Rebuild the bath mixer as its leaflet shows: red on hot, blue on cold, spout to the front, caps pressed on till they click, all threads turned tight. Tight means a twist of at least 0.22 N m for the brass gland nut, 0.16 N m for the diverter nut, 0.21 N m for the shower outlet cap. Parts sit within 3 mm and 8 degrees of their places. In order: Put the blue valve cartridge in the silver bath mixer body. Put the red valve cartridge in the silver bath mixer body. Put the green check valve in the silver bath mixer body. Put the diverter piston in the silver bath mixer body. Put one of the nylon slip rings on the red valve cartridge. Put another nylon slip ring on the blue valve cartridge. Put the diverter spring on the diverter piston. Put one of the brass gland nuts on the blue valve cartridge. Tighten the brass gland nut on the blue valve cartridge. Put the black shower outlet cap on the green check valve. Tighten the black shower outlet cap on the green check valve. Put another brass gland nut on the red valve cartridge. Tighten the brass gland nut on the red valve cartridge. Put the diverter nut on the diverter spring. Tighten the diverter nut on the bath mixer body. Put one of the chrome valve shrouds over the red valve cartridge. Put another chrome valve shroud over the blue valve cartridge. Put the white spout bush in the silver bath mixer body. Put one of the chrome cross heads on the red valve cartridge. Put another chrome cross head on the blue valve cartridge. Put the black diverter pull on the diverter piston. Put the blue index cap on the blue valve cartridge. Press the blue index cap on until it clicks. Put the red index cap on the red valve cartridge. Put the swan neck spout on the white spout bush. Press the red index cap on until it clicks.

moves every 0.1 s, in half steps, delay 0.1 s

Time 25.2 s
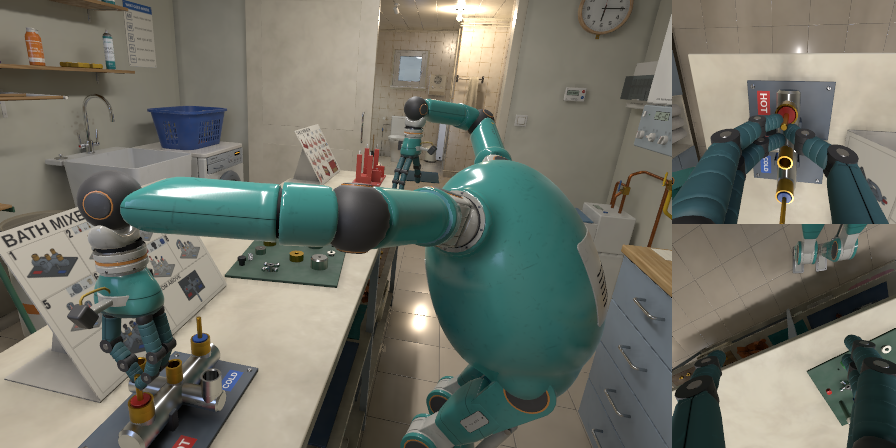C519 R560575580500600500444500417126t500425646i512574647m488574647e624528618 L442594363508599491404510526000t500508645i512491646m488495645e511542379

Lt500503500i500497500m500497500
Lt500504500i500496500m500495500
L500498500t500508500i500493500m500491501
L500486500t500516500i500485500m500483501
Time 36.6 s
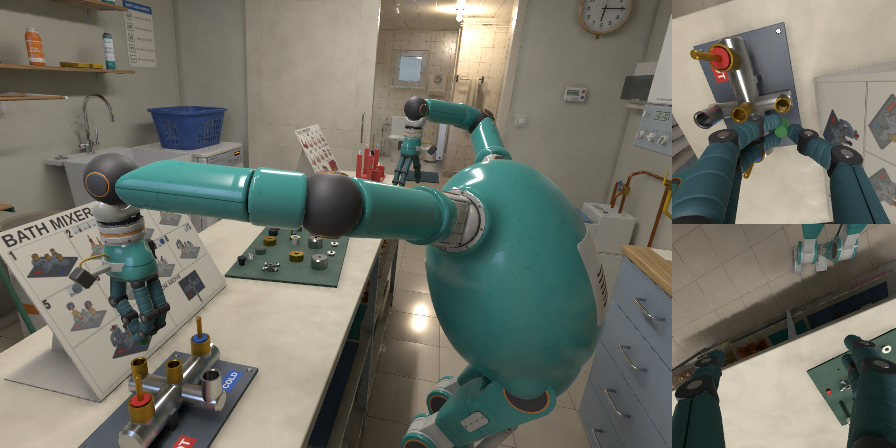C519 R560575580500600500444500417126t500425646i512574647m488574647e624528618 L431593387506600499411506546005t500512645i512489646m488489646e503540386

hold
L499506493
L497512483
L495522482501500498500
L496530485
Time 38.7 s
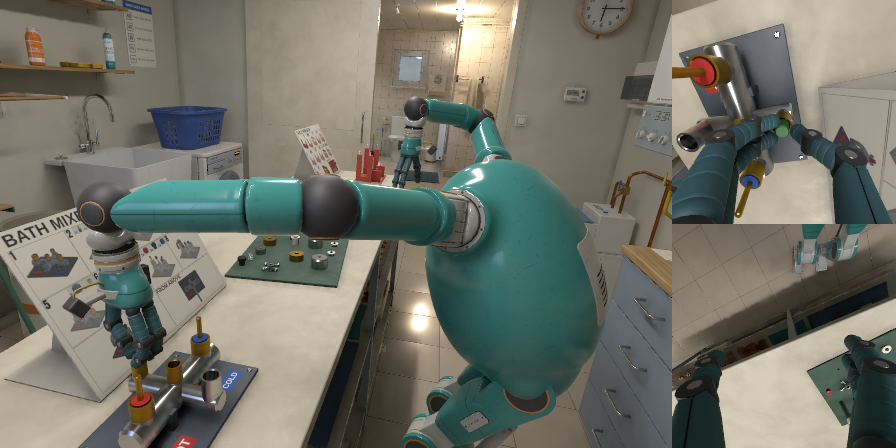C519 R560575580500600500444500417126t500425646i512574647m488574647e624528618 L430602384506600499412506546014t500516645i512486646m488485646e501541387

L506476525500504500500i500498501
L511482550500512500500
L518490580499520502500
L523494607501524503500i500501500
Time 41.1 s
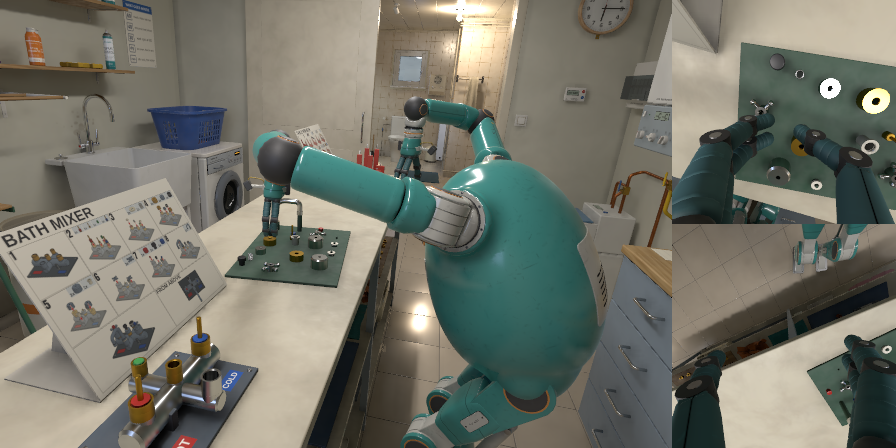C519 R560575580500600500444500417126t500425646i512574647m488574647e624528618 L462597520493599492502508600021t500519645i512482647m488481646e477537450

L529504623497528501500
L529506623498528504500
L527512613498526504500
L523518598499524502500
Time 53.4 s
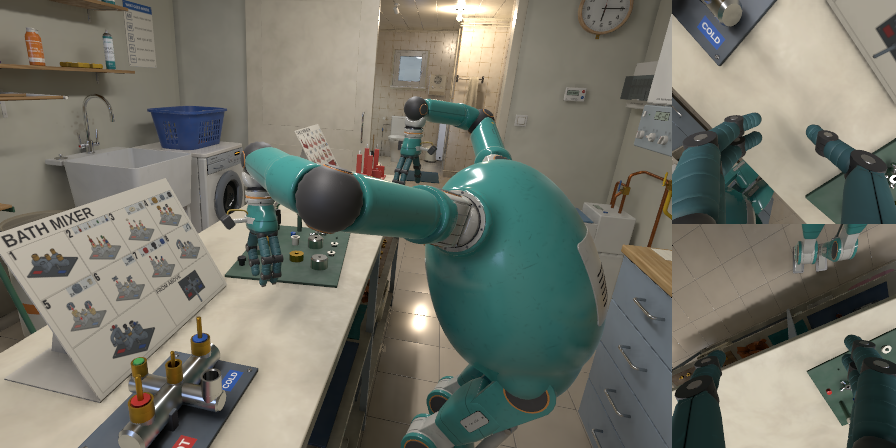C519 R560575580500600500444500417126t500425646i512574647m488574647e624527618 L469596448502599487447513584049t500533646i512467647m488468647e501538388

L538510621504524497500
L539516620504524497500
L539514620505524498500
L540512622505524498500e456488608
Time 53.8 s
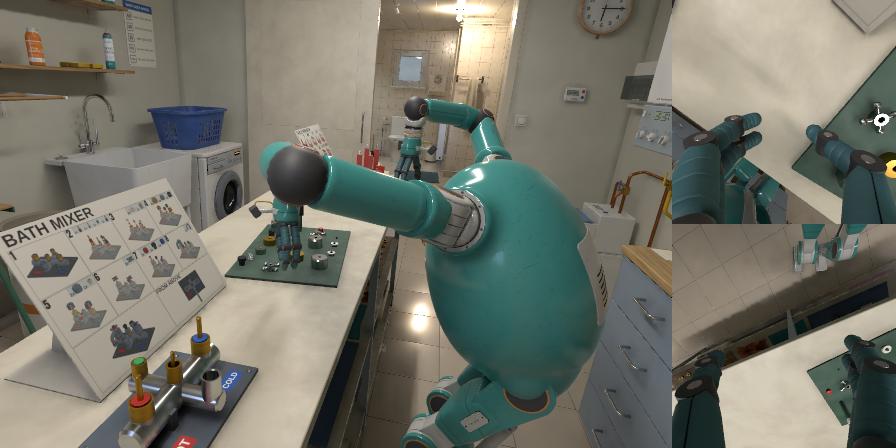C519 R560575580500600500444500417126t500425646i512574647m488574647e624527618 L477599474502599488463512592049t500533646i512467647m488468647e488534407

L540512622505524498500e465488612
L538512621504524500500e472496616
L539514620504524500500e480502617
L539514620505526498500e489506617
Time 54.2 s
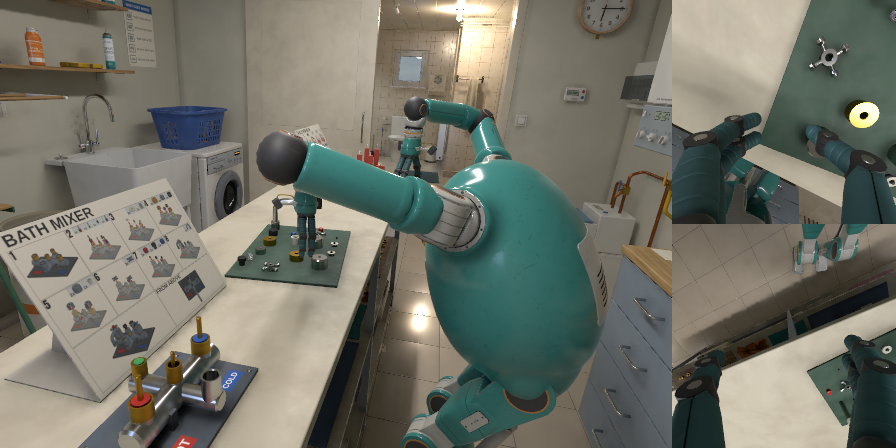C519 R560576580500600500444500417126t500425646i512574647m488574647e624528618 L486602500501600490481510598049t500533646i512467647m488468647e480532432

L541514620505526498500e498508617
L541514620505524498500e508512620
L538514621506524501500e516516617
L538520617506524501500e522518609
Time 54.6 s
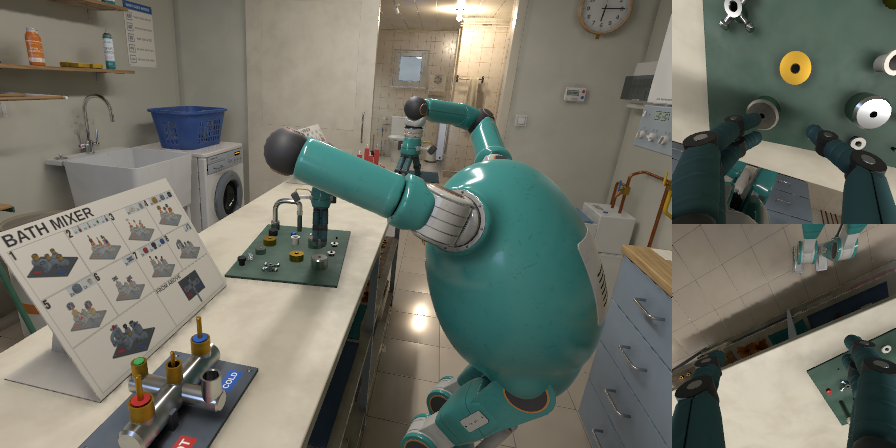C519 R560575580500600501444500417126t500425646i512574647m488574647e624527618 L495605526501600493499507600049t500533646i512467647m488468647e479534458

L536522609506522501500
L531526596504518500500
L522524569504512500500
L512520539503508499500
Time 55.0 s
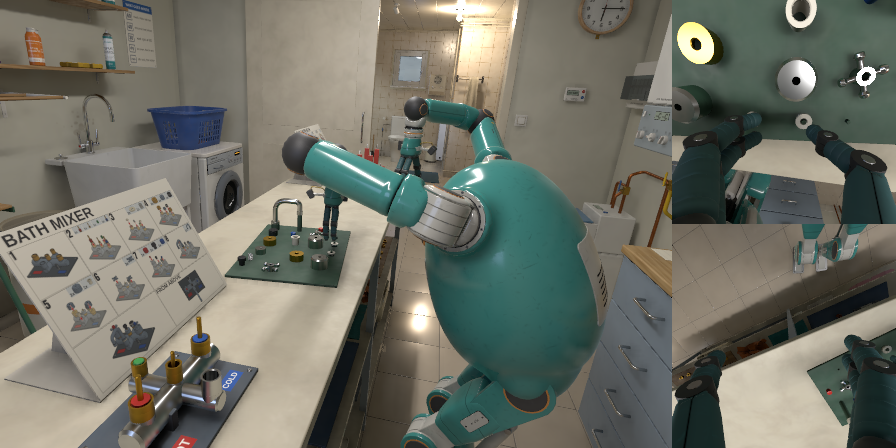C519 R560575580500600500444500417126t500425646i512574647m488574647e624527618 L503610550500600496515504599049t500533646i512467647m488468647e485539480

L505510516
hold
L498500499502500501500
L498500499
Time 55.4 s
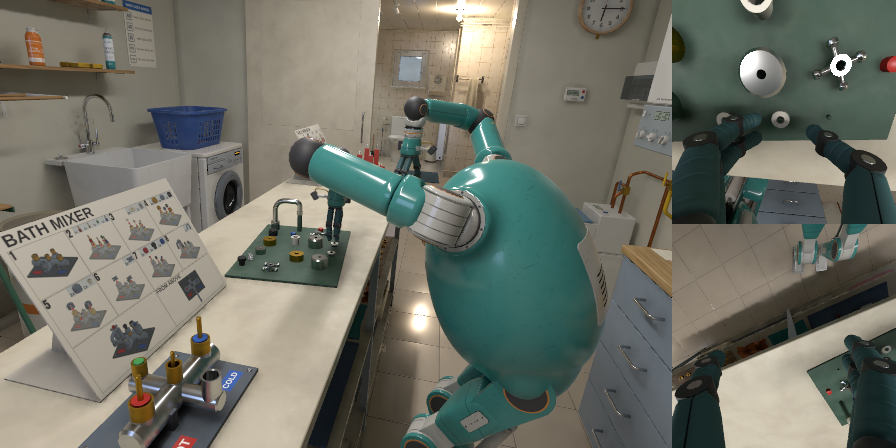C519 R560575580500600500444500417126t500425646i512574647m488574647e624527618 L505612555500600497519503598049t500533646i512467647m488468647e487541485

L498502499t500495500i500505500m500504500
L499514497i500506500m500505500
L498528495t500495500i500506500m500505500
L498534495501500503500t500494500i500506500m500505500
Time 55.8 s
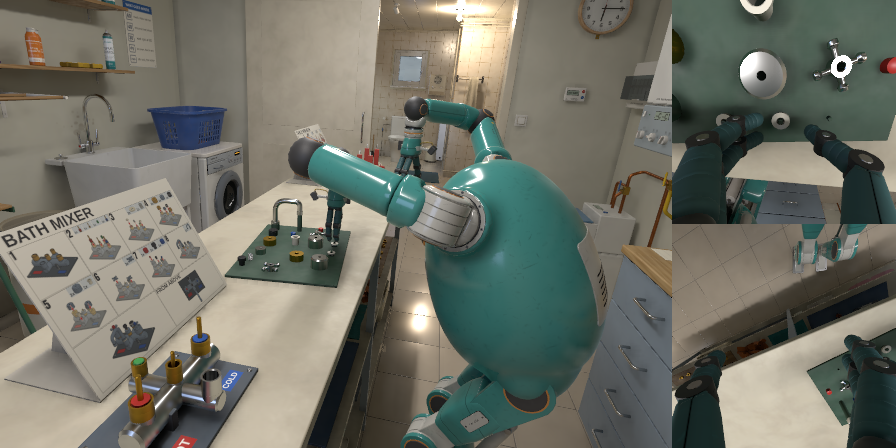C519 R560575580500600500444500417126t500425646i512574647m488574647e624527618 L505613555500600497519503598042t500530646i512471647m488470647e487542485

L499530497t500494500i500506500m500505500
L501518498t500494500i500506500m500505500
L500506500t500494500i500506500m500505500
Lt500495500i500506500m500505500
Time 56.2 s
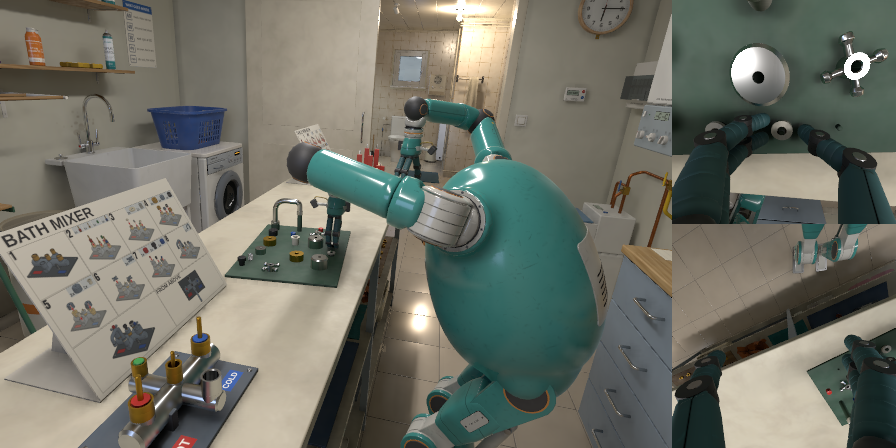C519 R560575580500600500444500417126t500425646i512574647m488574647e624527618 L505619555499600498519502598030t500524646i512477647m488476647e486544485

L499506497498500499500t500494500i500506500m500505500
Lt500494500i500506500m500505500
Lt500495500i500507499m500505500
Lt500495500i500501499m500502500
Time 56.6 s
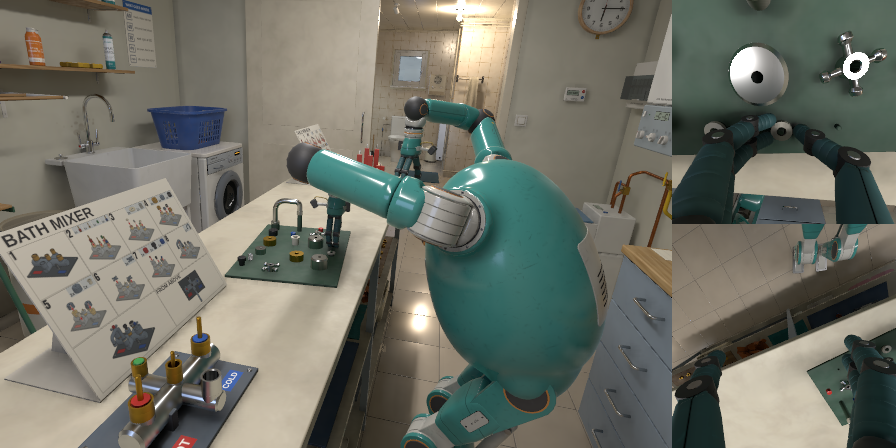C519 R560575580500600500444500417126t500425646i512574647m488574647e624527618 L505619555499600498519502598019t500518646i512484647m488482647e486544485

Lt500497499i500503499m500502499
Lt500494498i500506498m500504498
L499504497t500491496i500509497m500507497
L499498497
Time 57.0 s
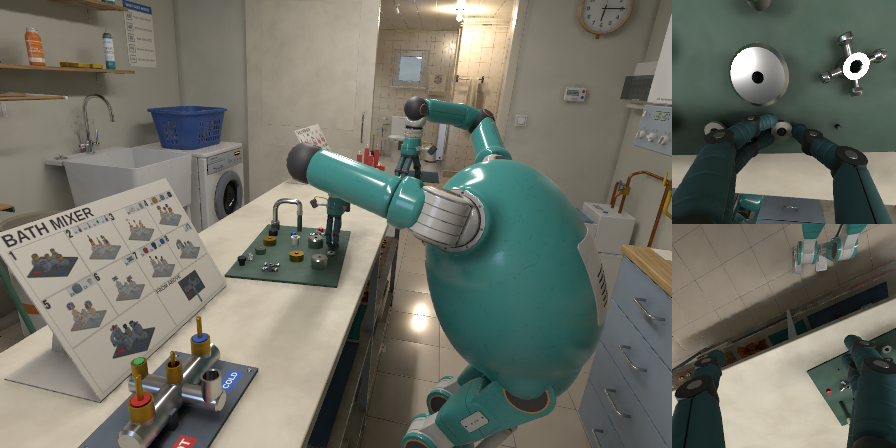C519 R560575580500600500444500417126t500425646i512574647m488574647e624528618 L505619555499600498519502598016t500517646i512485647m488482647e486544485

L501486498m500507498
L500468500t500493497i500506498m500506498
L502454501t500494498i500504499m500505499
L501460498
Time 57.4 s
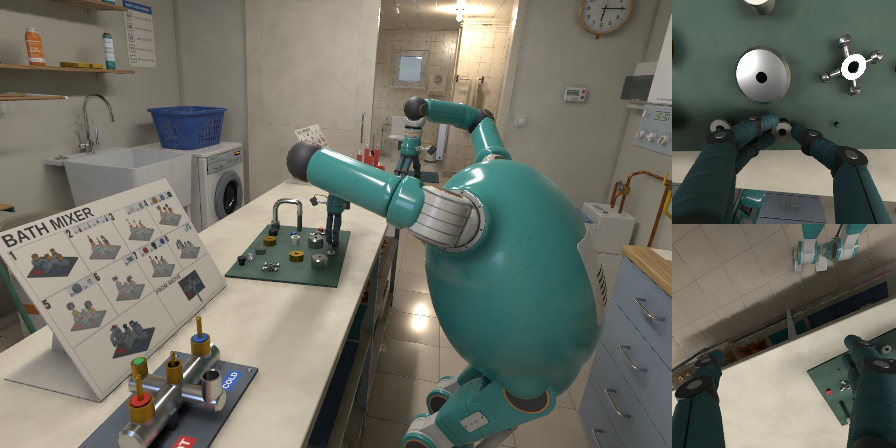C519 R560575580500600500444500417126t500425646i512574647m488574647e624528618 L504616554499600498519502598014t500516645i512487647m488483646e486543484

L500474500
L500488500i500505498
hold
hold
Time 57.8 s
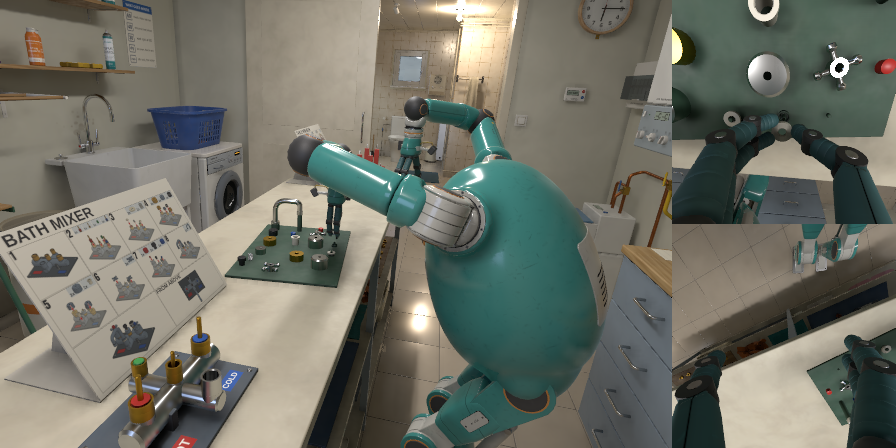C519 R560575580500600500444500417126t500425646i512574647m488574647e624527618 L505609554499600498519503598015t500516645i512486647m488483647e487540484

hold
L495494488500496500500
L490486471500492500500
L480480441500484500500
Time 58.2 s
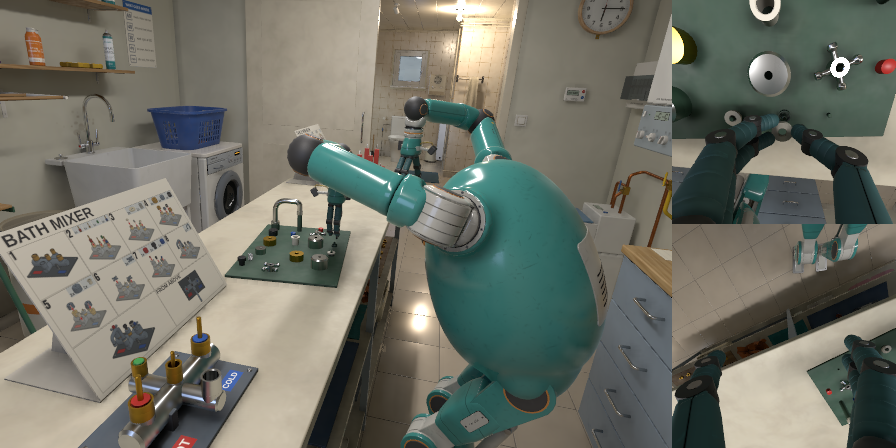C519 R560575580500600500444500417126t500425646i512574647m488574647e624528618 L504609553499600497518503598015t500516645i512486647m488483647e486539483

L472476417500476500500e472474417
L465476398501470498500e473472396
L463480388501466498500t500493498m500506498e477476384
L462484383498462499500t500492497i500506498m500507497e484482378
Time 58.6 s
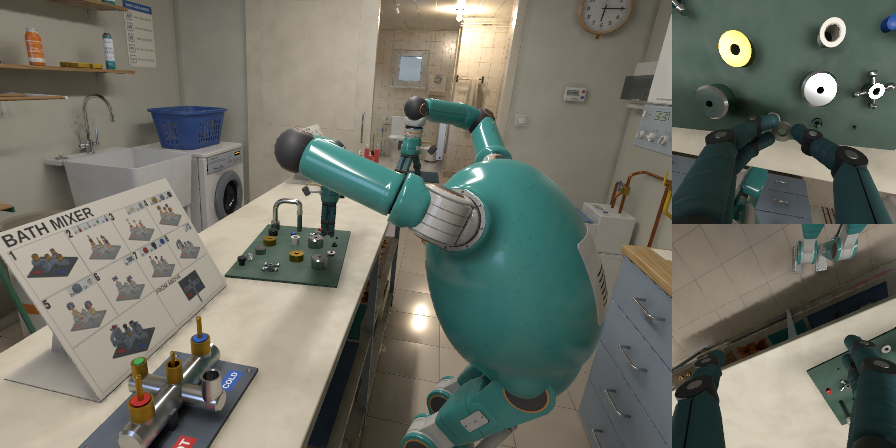C519 R560575580500600500444500417126t500425646i512574647m488574647e624527618 L499604537499600498502502600015t500516645i512486647m488483647e481534466

L462480383498462499500t500491497
L462484383498462499500
L460484382498462499500t500493497i500505498m500506498
L460484382498464499500t500492497i500506498m500507498
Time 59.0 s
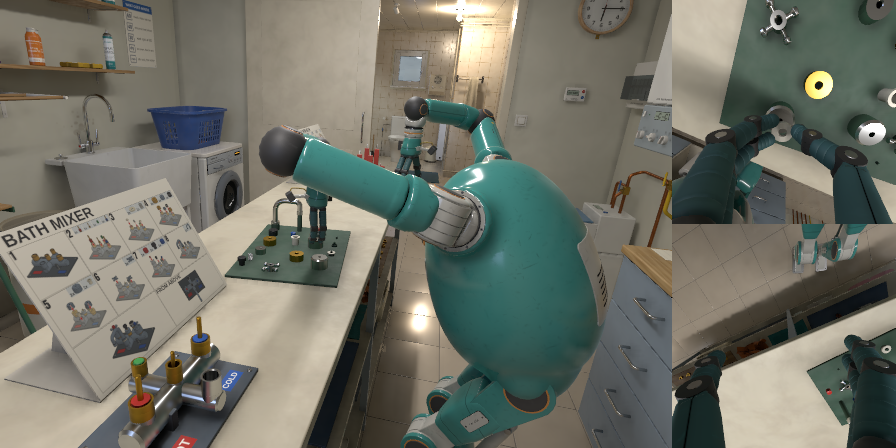C519 R560575580500600500444500417126t500425646i512574647m488574647e624528618 L490600512500600499474501596014t500516645i512487647m488483646e479532439

L462484383498464499500
L462482383498464499500e543500385
L462482383500462500500
L462482383500462500500i500505498
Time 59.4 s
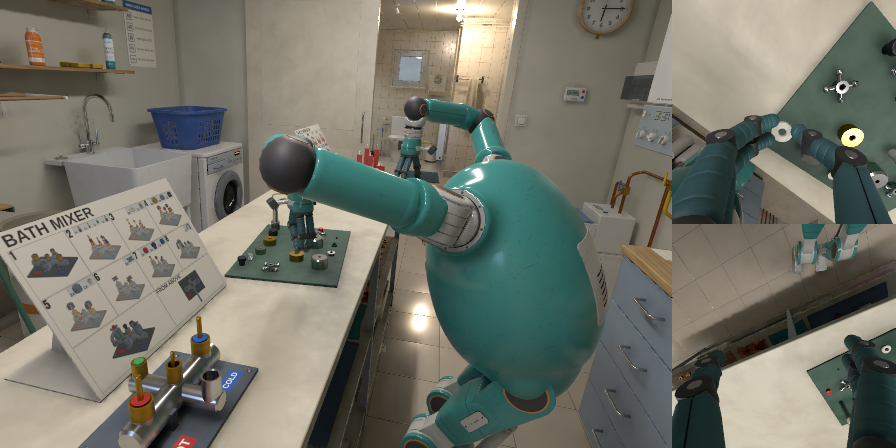C519 R560575580500600500444500417126t500425646i512574647m488574647e624528618 L481597487501600499448502586014t500516645i512487647m488483646e486532413

L462484383498464499500t500493497m500506498
L461484385498464499500t500494498i500504499
L461484385498462499500
L462482383498462499500t500492497i500505498m500507498
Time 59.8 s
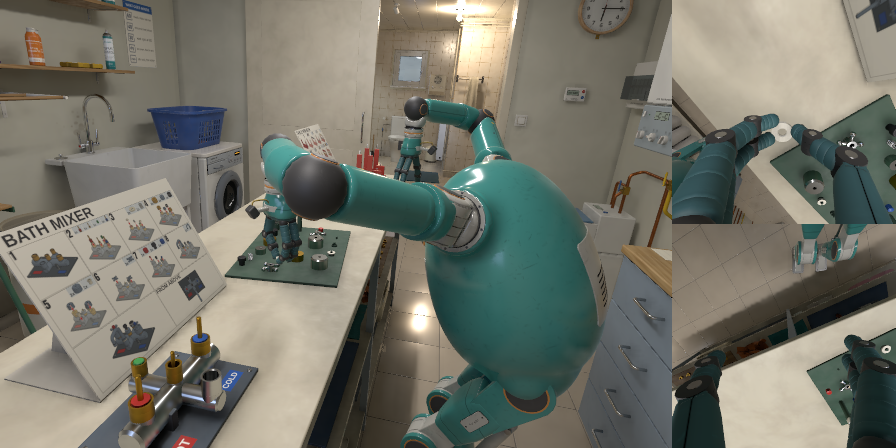C519 R560575580500600500444500417126t500425646i512574647m488574647e624528618 L473593461502600500427502568014t500516645i512486647m488483646e499536391

L462482383498464499500t500493497i500505498m500506498
L461484385498464499500t500492497i500506498
L462484383498462499500m500507498e544520464
L462484383500462500500
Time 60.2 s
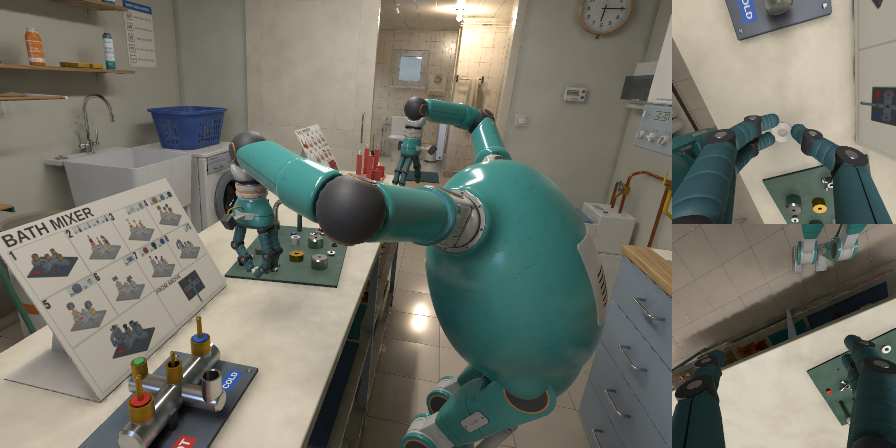C519 R560575580500600500444500417126t500425646i512574647m488574647e624528618 L465589436503600500411503545014t500516645i512486647m488483646e511540380

L461484385500464500500
L462484383498464499500
L462482383497462501500
L461482385497462501500
